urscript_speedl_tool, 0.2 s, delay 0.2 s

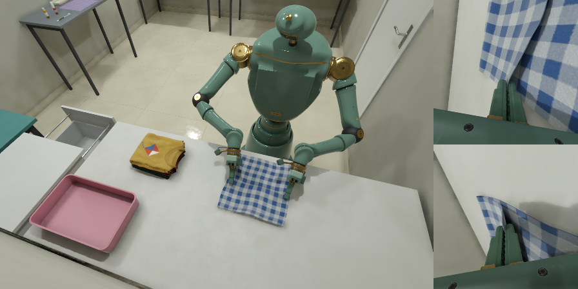R 38 934 524, -10 57 -82, 18 82 54, 2. L 283 936 444, -39 57 -73, 18 82 54, 2. Base. Camera 964, -3 78 63, 100 3 0

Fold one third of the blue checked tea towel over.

speedl(in_tool([-0.003, 0.014, -0.003, 0.02, 0.00, -0.01]), a=5) # right
rq_move(255) # right
speedl(in_tool([0.001, 0.014, -0.008, 0.00, 0.00, 0.00]), a=5) # left
rq_move(254) # left
set_base([0.000, 0.000, 0.00])
